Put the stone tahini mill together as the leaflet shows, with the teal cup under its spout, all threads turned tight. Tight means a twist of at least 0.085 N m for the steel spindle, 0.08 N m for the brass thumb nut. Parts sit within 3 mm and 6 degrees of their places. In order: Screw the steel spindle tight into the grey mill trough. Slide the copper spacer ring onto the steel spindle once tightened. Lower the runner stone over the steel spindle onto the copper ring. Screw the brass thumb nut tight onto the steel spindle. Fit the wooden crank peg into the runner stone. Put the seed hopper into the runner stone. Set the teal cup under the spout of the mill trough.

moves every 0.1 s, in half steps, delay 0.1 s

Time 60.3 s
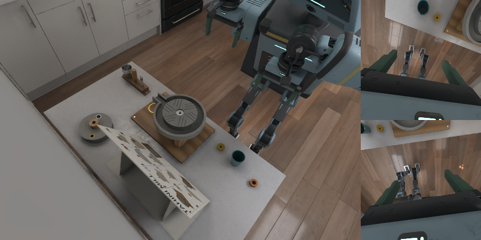C555 R543624433500600500421500561110e533572510 L584638375499600499421500561110e654596343

hold
B501499500
B502496499
B505492498
B508487497
B510483497
B512479496
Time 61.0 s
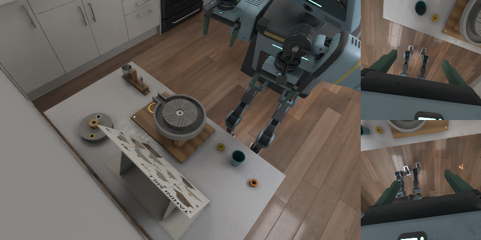C555 R539624434499600500421500562110e529572511 L581638376499600499421500561110e649596344

B514476495
B516473494
B518470494
B520467493
B521465493
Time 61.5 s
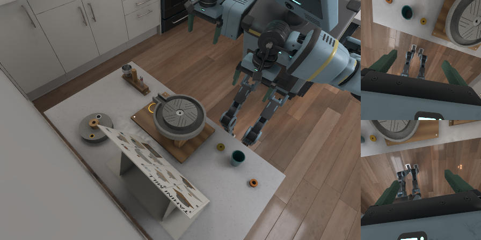C555 R523624438499600500423500563110e515572515 L563638379499600499422500563110e632596346

B521464493
B522463492
B522462492
B523462492
B523462492
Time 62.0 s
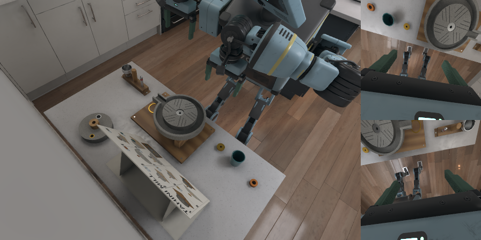C555 R499624445500600500424500565110e493572522 L538638385499600499424500565110e605596349

B522463492
B521464492
B520465493
B519467493
B518470494
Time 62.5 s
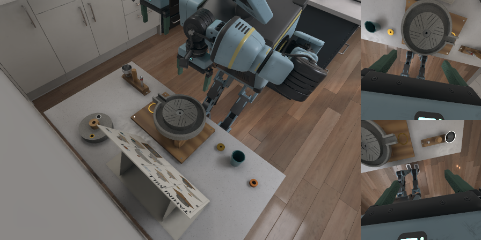C555 R474624453500600500427500568110e468572531 L510638392499600499426500568110e574596354

B516473495
B514476495
B512480495
B510484496
B508488498
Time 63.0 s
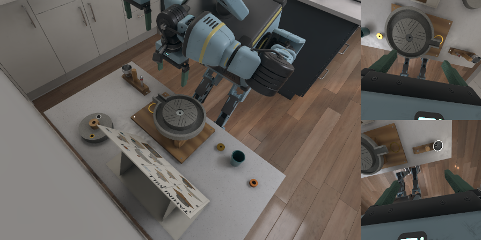C555 R458624458500600500428500569110e455572536 L493638396499600499428500569110e558596357

B505491499
B503495499
hold
hold
hold
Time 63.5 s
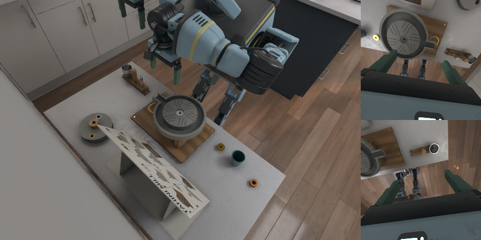C555 R454624460500600500428500570110e453572537 L489638397499600499428500569110e555596358

hold
R495500505
R488500510498500500500
R483502515e500510520
R478502523496500501500e503512529
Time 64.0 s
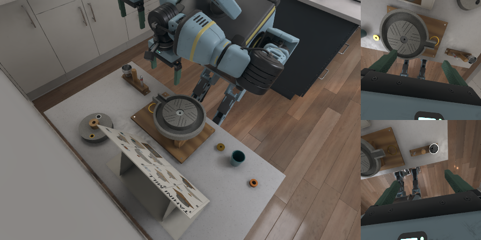C555 R454624460500600500428500570110e452573538 L490638397499600499428500569110e555596358

R472502530496500501500e502518537
R467506535496498499500e499524540
R465510539494496499500e498532544
R462514542494496499500e500538549
R463520546494494499500e497546550
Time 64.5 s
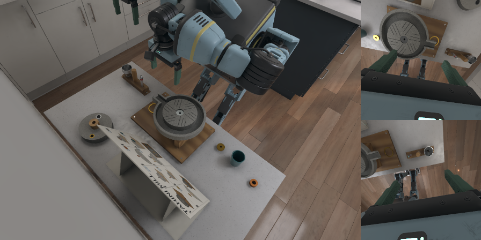C555 R446625469500600495427503568110e452579548 L490638397499600500428500569110e555596358

R465526549494492497500e495554552
R468532545492490497500e493560550
R470540542493486495500e490566545
R478548535493482495500e487572538
R483554526491478494500e485578530
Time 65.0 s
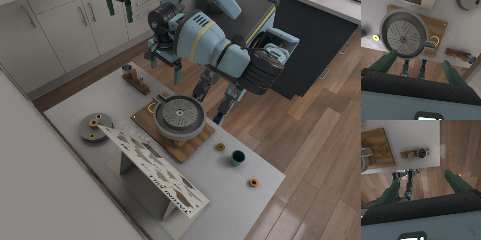C555 R436635482505599488421511560110e450599563 L490638397499600499428500569110e555596358

R489556516491474494500e482580521
R495560507493468495500
R501562496493464495500e472582497
R507562483493460495500e468584488
R513560474492458497500e464578475
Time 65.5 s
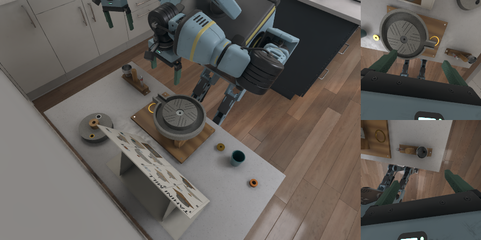C555 R434649485514597483409520537110e445617566 L490638397499600499428500569110e555596358

R519556463492454501500e463576467
R524552455493450503500e462568453 Le500500500
R527544452493448503500e463558447
R530538446495446507500e461548434
R534534447496446510500e463538431
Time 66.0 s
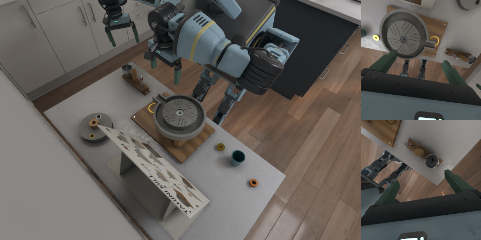C555 R440665473522596485403520488110e433638552 L490638397499600499428500569110e555596358

R534526447496448510500e467526431
R533522451498448512500e470516428
R530518455500450514500e473510432
R530514458500454514500e477502433
R527510464500456514500e483496436
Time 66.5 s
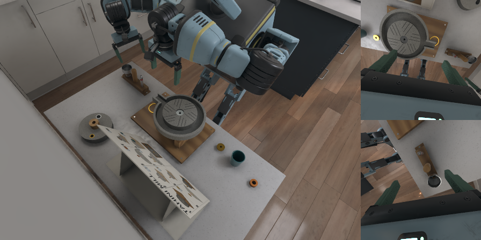C555 R448671461518598492416511446110e426643536 L490638397499600499428500569110e555596358

R524508468502460514500e484494440
R521504471502464514500e487488445
R518504479502470513500e492488454
R513502482502474511500e495488460
R509504485502478511500e495488469
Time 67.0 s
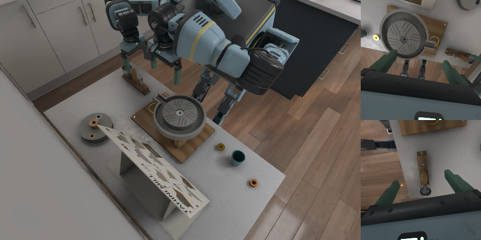C555 R454673452506600498440502420110e422640521 L490638397499600499428500569110e555596358

R508502489501484508500e496490479
R505500493501490504500e496494487
hold
hold
R500502500500500500500
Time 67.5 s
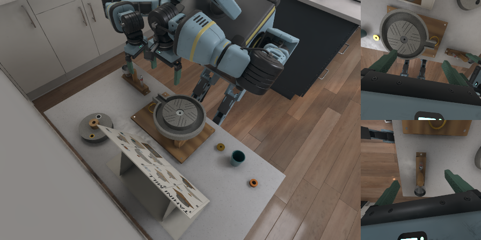C555 R456673449500600500451500413110e421638515 L490638397499600499428500569110e555596358

hold
hold
R500518500500500500460
R500538500500500500460
R500554500500500500460
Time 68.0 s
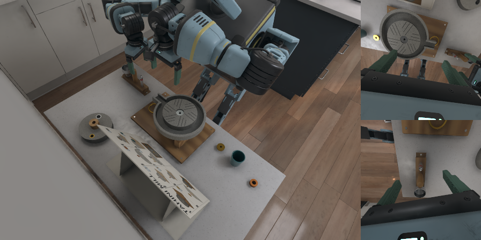C555 R456676449500600500451500413095e421639515 L490638397499600499428500569110e555596358

R500560500500500502460
R500560500500500502460
R500554500
R500550500
R500548500
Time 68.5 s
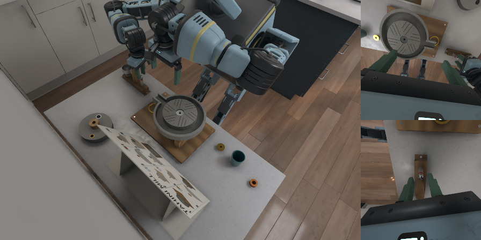C555 R456691450499600500451500413033e423646518 L490638397499600499428500569110e555596358

R500540500
R500530500
R500516500
R500506500
hold
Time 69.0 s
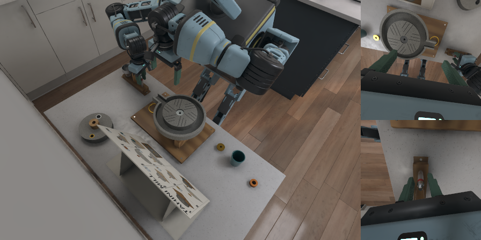C555 R456700450499600500451500413033e424650519 L490638397499600499428500569110e555596358

hold
R500500500500500498467 L517506485500500500460
L538512468500500500460
R500500498500500500500 L562518450500500500460
R500496498 L578522437500500500465
R500478500 L588524428e599524454
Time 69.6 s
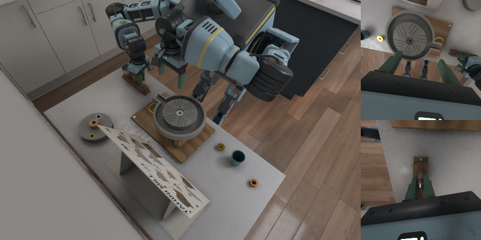C555 R456700450500600500452500413013e424650519 L499641389499600499428500569073e568600349

R502456498500498500500 L592526425e610524460
R510438488500482500500 L595528423500500498500
R521428471500462502500 L595528423
R537430452500436500500e492468419 L595532421
R550436434500414500500e495452400 L593538423
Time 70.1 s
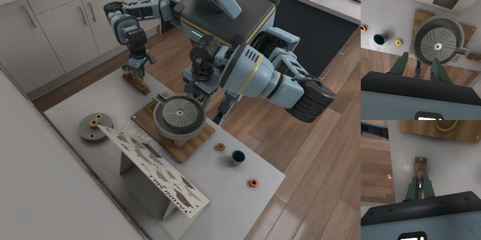C555 R458687447500600500464500407013e422646513 L522647371499600500428500569059e592607342

R557440427500406500500e502436395 L590548426
R557440427500404500500e514434395 L587554430
R557442427500404500500e522446400 L583564433
R557446427500404500500e531444404 L578570435
R558454425498404500500e538452409 L574576438
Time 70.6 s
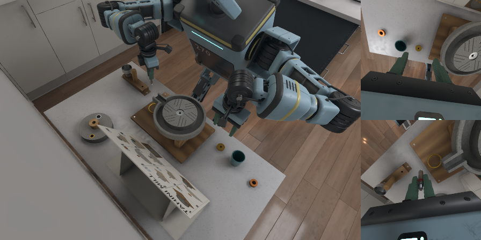C555 R473671427500600500547500412013e424631485 L546661351499600500428500569059e622620344

R560460421498402500500e543454414 L573582442500500500500
R562470422500402500500e551456416 L571586443
R563476420500404500500e557472417 L571586443
R563486418500404498500e561494419 L569584443
R564490416498404498500e566500422 L569584443
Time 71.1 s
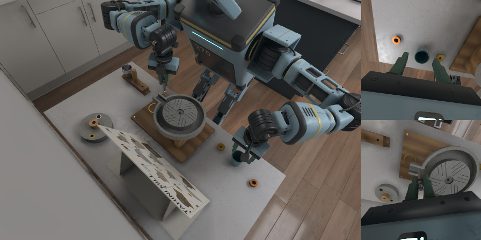C555 R491661404500600501600500491013e441619456 L567686333500600500428500569059e643631354

R558496423498414500500e565504432 L564578448
R550500434498426500500e561502444 L557568455
R537500454498446500500 L540548466500500500500
R524498470498464500500 L524530478
R509502485500482500500 L512516492
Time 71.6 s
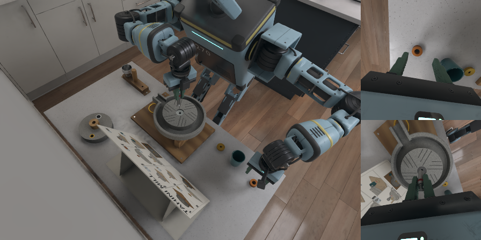C555 R504660387500600500584500555013e455619443 L582703321500600500428499570059e648633357

hold
hold
hold
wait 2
L498498500
hold
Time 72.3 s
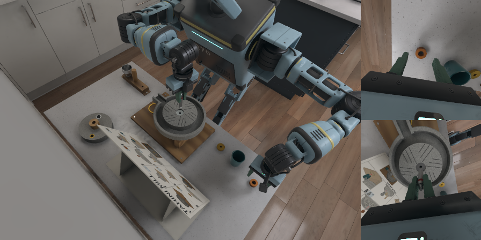C555 R505660385500600500581500559013e456620443 L583704320500600500428500569059e648633357

hold
hold
R502518500 L500524500500500500492
R502538500 L500546502
R500546500 L502550502
R498540498 L500538500
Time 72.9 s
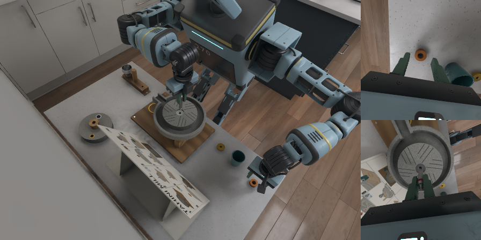C555 R505665385500600500581500559013e455623442 L582710320500600500428500570051e647634356

R500532500 L500522500
R500524500498508500500
R500512500498548500500e495502503
R500508502500590500500e498496502
R500508502500610500500e498496502
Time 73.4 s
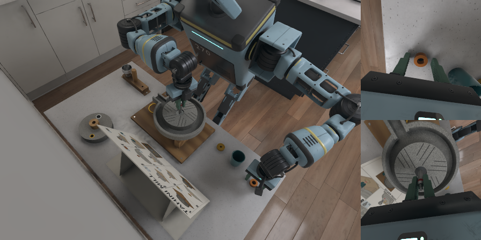C555 R505671385500600499592500538013e454625443 L582714320500600500428500570051e646634356

R500508502500614498500e498498502
R500508502500616498500e498500502
R500508502500616500500 L500500500500500498500
R500508502500616498500
R502508502500616498500e498498502
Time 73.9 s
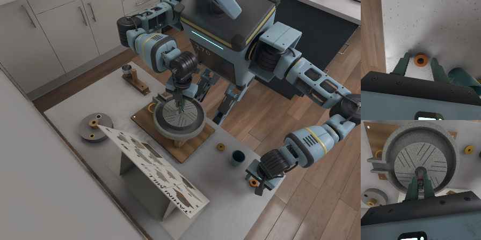C555 R505671385500600499585500447013e454624443 L582714320500600500428500570051e646634356

R502508502502616500500e502494498
R502508502502614498500e500498500
R502508502500616498500e498500502
R502508502500616500500e502496498
R502508502500616500500e502496498
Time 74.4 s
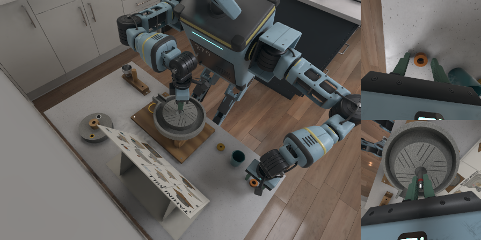C555 R505671385499600500483500401013e454622443 L582714320500600500428500570051e646634356

R502508500500614498500e500496500
R502508500500614498500e500496500
R502508500500616500500e502496498
R502508500500618500500e500492502
R502508500500618500500e500492502
